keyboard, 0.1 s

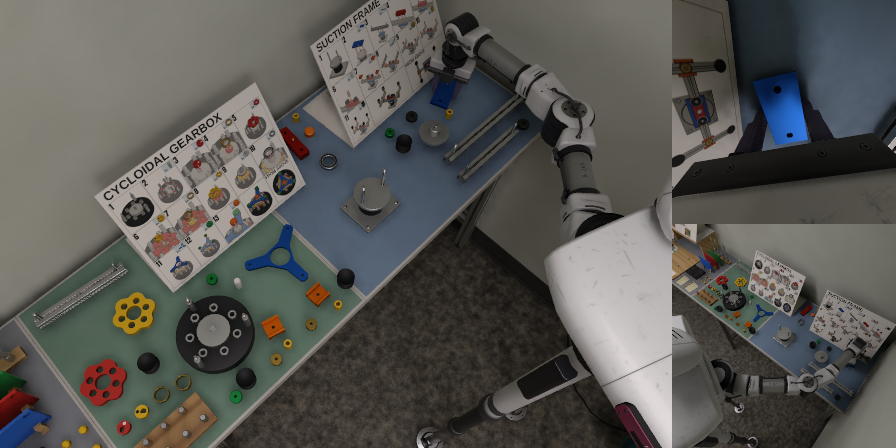R 320 1213 1036, 0 100 1, 91 0 -42, 49. Base. Camera 1227, 1 89 45, 100 -1 0

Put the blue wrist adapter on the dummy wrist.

> r13 x10
